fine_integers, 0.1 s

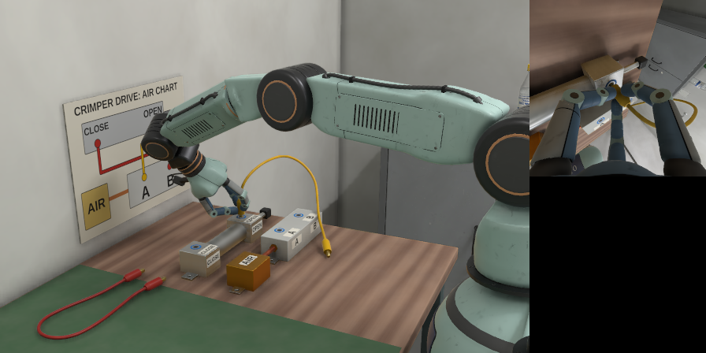R 601 -248 76, -32 -58 -75, -43 -62 66, 12, tips 0 -11 142, 14 6 144, -14 6 145. Base. Camera -81 837 557, 47 -83 -31, -88 -48 -2
60072,-24842,7641,23245,-6905,-1944,1158,0,-1096,14203,1365,611,14407,-1411,631,14460,0,0,0

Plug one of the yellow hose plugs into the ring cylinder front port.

60103,-24881,7317,23259,-6901,-1951,0,0,-853,14081,23,134,13760,-27,61,13780,1,0,0
